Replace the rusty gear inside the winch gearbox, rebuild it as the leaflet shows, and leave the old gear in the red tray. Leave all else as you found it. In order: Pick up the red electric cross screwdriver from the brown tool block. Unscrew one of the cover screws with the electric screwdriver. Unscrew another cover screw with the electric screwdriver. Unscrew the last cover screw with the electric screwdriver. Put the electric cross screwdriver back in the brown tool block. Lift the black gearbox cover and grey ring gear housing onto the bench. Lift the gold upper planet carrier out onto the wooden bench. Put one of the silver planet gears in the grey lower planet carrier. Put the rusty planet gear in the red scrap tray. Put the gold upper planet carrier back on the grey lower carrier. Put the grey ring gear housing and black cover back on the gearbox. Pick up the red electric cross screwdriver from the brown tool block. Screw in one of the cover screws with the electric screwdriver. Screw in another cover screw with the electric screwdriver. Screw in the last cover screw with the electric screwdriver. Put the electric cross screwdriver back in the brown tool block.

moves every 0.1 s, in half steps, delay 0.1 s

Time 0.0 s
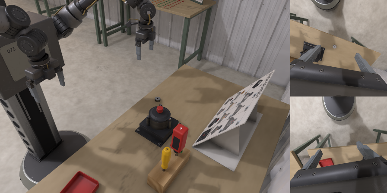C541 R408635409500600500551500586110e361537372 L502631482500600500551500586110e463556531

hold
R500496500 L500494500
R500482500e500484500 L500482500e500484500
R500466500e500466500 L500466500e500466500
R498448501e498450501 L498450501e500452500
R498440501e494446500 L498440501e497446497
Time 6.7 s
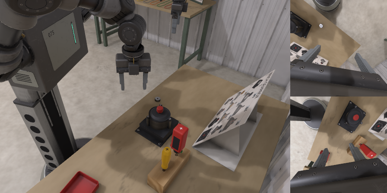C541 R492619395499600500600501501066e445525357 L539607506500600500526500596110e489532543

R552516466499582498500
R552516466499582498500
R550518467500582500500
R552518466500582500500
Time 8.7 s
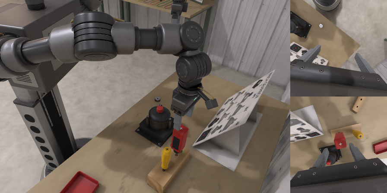C541 R533632369500600500437500423066e470556366 L539607506500600500526500596110e489532543

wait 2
R497518495 L494506487494516501460
R494538490501498502500 L489514471488532503460
R494560490 L482522452479554501460
R500568496 L477526439474566500500
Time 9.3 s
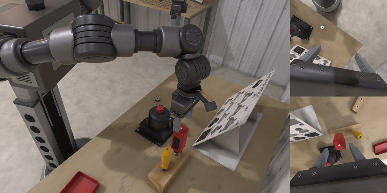C541 R532636368500600500437500422066e470558364 L539608504499600496535504593110e490533544

R502574499 L475530433468574498500
R500572500 L472532432466576495500
R498564501 L474530431464578492460
R500556500 L473530430464578487460
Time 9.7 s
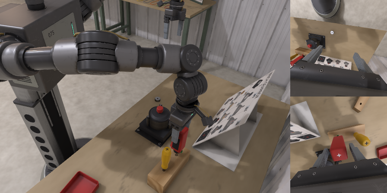C541 R532649367499600500438500422066e472566361 L534614492495598479573518566091e492539550

R500542500 L473530430462576484460
R500532500 L473530430461574479460
R500518500 L474530431459572476460
R500508500499500498460 L474528431459570471466
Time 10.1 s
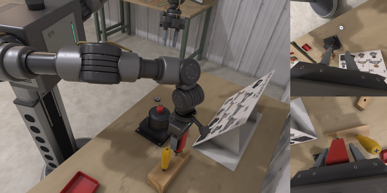C541 R532658367499600500438500422066e473572360 L529619478489591461597519516034e495547554

R500500500500500500460 L474528431457568468500
R498500501500500500460 L474528431457566465500
R499500498500500500460 L474528431455562462500
R500500500500500500490 L474528431456560459500
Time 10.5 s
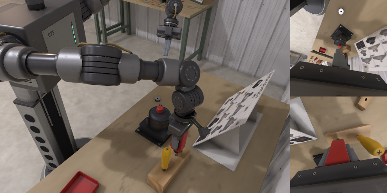C541 R532659367500600500438500422042e473572360 L524625465484581443595497469000e498556557

R500500500500500500490 L475528433454558456500e518550498
R500500500500500500490 L474528431454556453500e519548493
L472528432452552450500e519550488
L472526432453550447500e521558485
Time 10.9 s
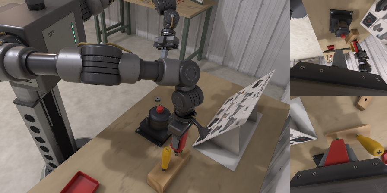C541 R532659367500600500438500422042e473572360 L520630452480567429571459442000e501565556

L475526433452546445500e521558480
L475526433451542443500
L477528436451538443500
L478524441454532444500
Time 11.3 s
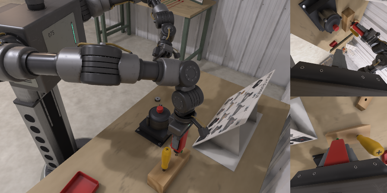C541 R532659367500600500438500422042e473572360 L515635439477551417530423444000e505576552

L481520451462524453500
L485514465472516466500
L493508481484508482500
L497504492493502493500
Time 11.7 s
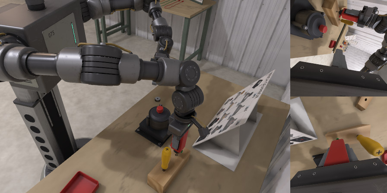C541 R532659367499600500438500422042e473572360 L511639429475536410495407464000e508586548

hold
hold
hold
R500476500
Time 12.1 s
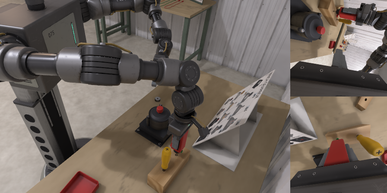C541 R532659367500600500438500422042e473572360 L511640428475534409491406467000e508588547

R500450500
R501418502
R498404501
R498396501
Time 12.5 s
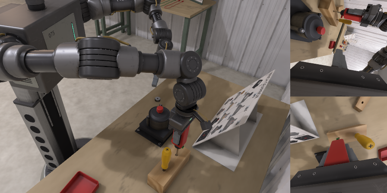C541 R533650367500600500438500422042e472568361 L511640428475534409491406467000e509588547

R496400505500502500500
R490418518500512500500e488444519
R482438532500524500500e486446511
R470464554498538501500e480456498
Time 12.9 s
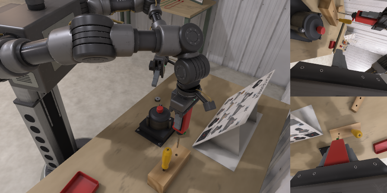C541 R532632369500600500434500425042e469557364 L511640428475534409491406467000e508588547

R460480572500550500500e480464491
R448492591500564500500e480466491
R444494600500572500500e485470498
R440496608500576500500e491476508
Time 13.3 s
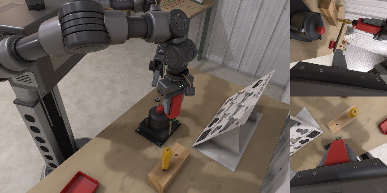C541 R524629383500600500412500452042e466549363 L511640428475534409491406467000e509588547

R439496611502578499500e493474519
R440496608503576501500e497480525
R444496603503572501500e499480533
R453496583501560502500e503488531
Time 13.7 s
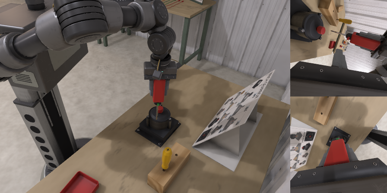C541 R512629404500600500400500501042e464544366 L511640428475534409491406467000e509588547

R465498562500544500500e503494524
R481498533501524502500e503500512
hold
hold
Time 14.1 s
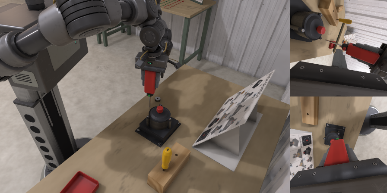C541 R506628414500600500403500526042e465543370 L511640429475534409491406467000e509588547

R499498498500500500500
hold
R498498501 L496498493
L491496477
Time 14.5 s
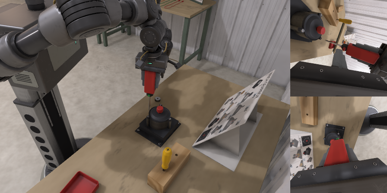C541 R506628414500600500404500527042e465543370 L511640428475534409491406467000e509588547

L486496466
L488498465
L489500471e509494469
L491500475e508494471
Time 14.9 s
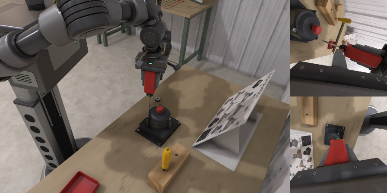C541 R506629414500600500404500526042e465543370 L509639423475534409491406467000e510588543

L494498483e505494481
Le502500492
L501500506
L508498528
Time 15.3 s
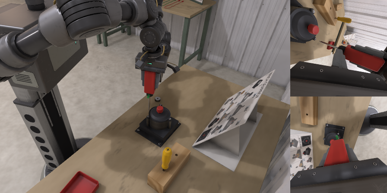C541 R506629414500600500404500526042e465543370 L508639420475534409491406467000e511587539

L511500545
L512500549
L509500537500502500500
L504500518
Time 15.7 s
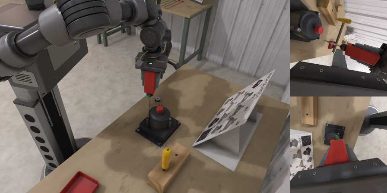C541 R506629414500600500404500526042e465543370 L510639427476534409491406467000e509587545

L500500504
hold
hold
hold
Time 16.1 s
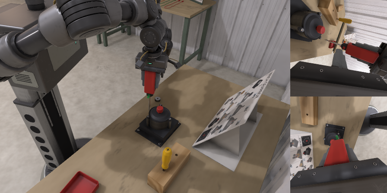C541 R506629414500600500404500526042e465543370 L510639429475534409491406467000e509587547

hold
hold
R496508493 L494504518514500496540
R494518487 L491512539530500491540
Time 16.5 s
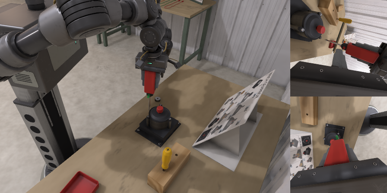C541 R506629414500600500404500526042e465543370 L510639429475534409491406467000e509587547

R493526488 L485516568547500485540
R496524493 L483524586562500483540
R497524499 L480524601570500480540e479392496
R500522500 L479526607575500480540e481398477
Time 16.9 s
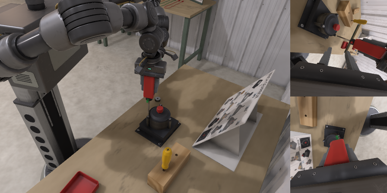C541 R506634412500600500404500526042e466546368 L508643442480564426483423439051e506573550

R500520500 L479526611576500479540e484412467
R499518498 L481522610578500478537e490418445
L485520608575502480500e490422426
L488516602571500482500e493436420
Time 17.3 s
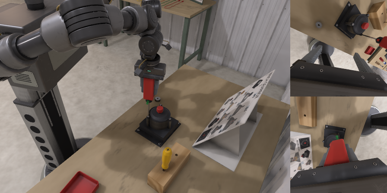C541 R505636412500600500404501527042e466547368 L503647463491593464475463410108e503556545

L492514582557500486500e497464431
R502518499 L495508560542500488500e501480448
L498504532525500494500
hold
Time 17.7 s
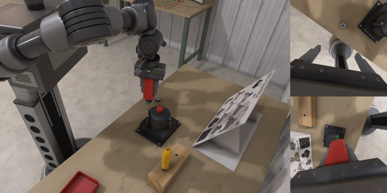C541 R505635412500600500404500527042e466548367 L501650478500600497473498404110e502548533

R500516500 L503502501
hold
hold
hold
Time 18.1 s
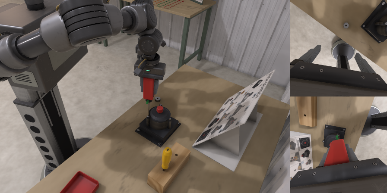C541 R505635412500600500404501527042e466547368 L501650479500600500474500404110e502547530

hold
L502500499
R502516499
hold
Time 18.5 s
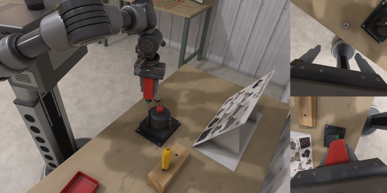C541 R505635412501600500404501527042e466547368 L501650479500600500474500404110e502547530

hold
hold
hold
hold
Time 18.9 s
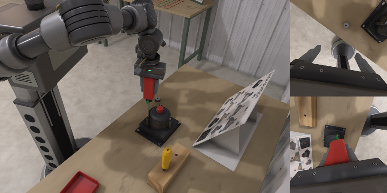C541 R506635412500600500404500527042e466547368 L501650479500600500474500404110e502547530

R501516497
hold
hold
hold
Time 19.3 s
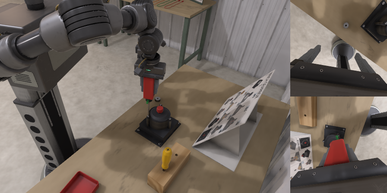C541 R505635412500600500404500527042e466547368 L501650479500600500474500404110e502547530

hold
hold
hold
hold
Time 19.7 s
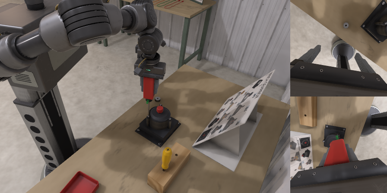C541 R505635412501600500404501527042e466547368 L501650479500600500474500404110e502547530

hold
L505502497
L505504497
hold
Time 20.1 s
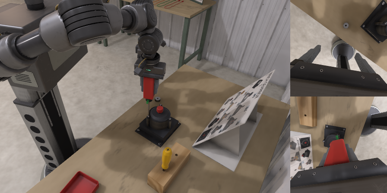C541 R505635412501600500404501527042e466547368 L501650479500600500474500404110e502547530

hold
hold
hold
hold
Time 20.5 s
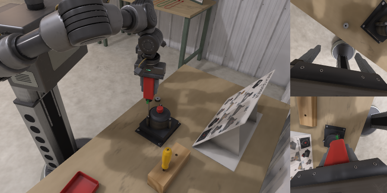C541 R506635412501600500404501527042e466547368 L501650478500600500474500404110e503547530

hold
hold
hold
hold
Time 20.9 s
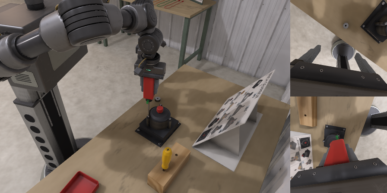C541 R506635412501600500404501527042e466547368 L501650478500600500474500404110e503547530

hold
hold
hold
hold
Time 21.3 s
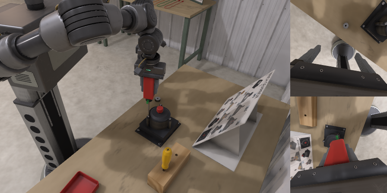C541 R506635412501600500404501527042e466547368 L501650478500600500474500404110e503547530

hold
hold
hold
hold
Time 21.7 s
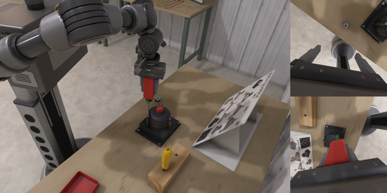C541 R506635412501600500404501527042e466547368 L501650478500600500474500404110e503547530

R500496500
R501478502
R505466509
R510464520
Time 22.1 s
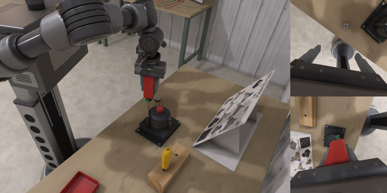C541 R506633412500600500404500526042e466546368 L502650478500600500474500404110e502547530

R518472541
R531484558
R551494572
R563502572
